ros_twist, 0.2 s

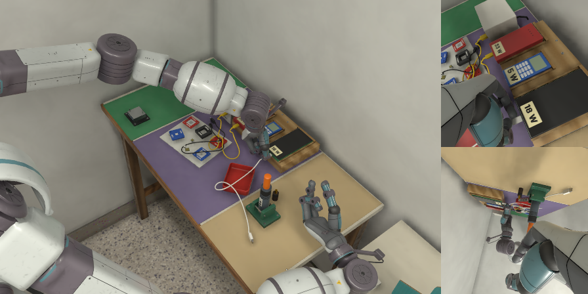R 744 -356 257, 32 65 69, -17 76 -63, 12, tips 21 35 153, 23 81 155, 9 55 93. L 830 -55 42, 16 -52 -84, 3 -85 53, 0, tips 12 -51 133, 28 -65 136, 9 -55 81. Base. Camera 87 -815 1234, 40 55 -74, 82 -58 1

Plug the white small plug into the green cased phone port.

right_twist: {linear: {x: 0.000, y: 0.000, z: 0.000}, angular: {x: 0.00, y: 0.00, z: 0.00}}
right_gripper: {position: 0.012}
right_thumb: {thumb_x: 0.000, thumb_y: 0.000, thumb_z: 0.000}
right_index: {index_x: 0.000, index_y: 0.000, index_z: 0.000}
right_middle: {middle_x: 0.000, middle_y: 0.000, middle_z: 0.000}
left_twist: {linear: {x: -0.005, y: -0.001, z: -0.001}, angular: {x: 0.00, y: 0.00, z: 0.00}}
left_gripper: {position: 0.001}
left_thumb: {thumb_x: -0.002, thumb_y: -0.007, thumb_z: -0.007}
left_index: {index_x: 0.003, index_y: 0.007, index_z: -0.009}
left_middle: {middle_x: 0.000, middle_y: 0.000, middle_z: 0.000}
cmd_vel: {linear: {x: 0.000, y: 0.000}, angular: {z: 0.00}}
